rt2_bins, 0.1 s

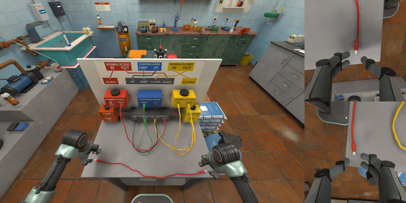R 293 -307 71, 1 -8 -100, 98 20 -1, 25, tips 0 -22 146, 12 21 147, -12 20 147. L 351 356 70, 0 6 -100, -98 19 1, 25, tips 0 22 146, 12 -21 147, -12 -21 147. Base. Head 0 46. Camera 133 7 762, 70 0 -72, 0 -100 0

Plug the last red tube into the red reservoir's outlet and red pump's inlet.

0 128 127 128 128 128 128 203 128 128 128 128 128 128 128 128 128 128 127 128 128 128 128 204 128 128 128 128 128 128 128 128 128 128 127 128 128 128
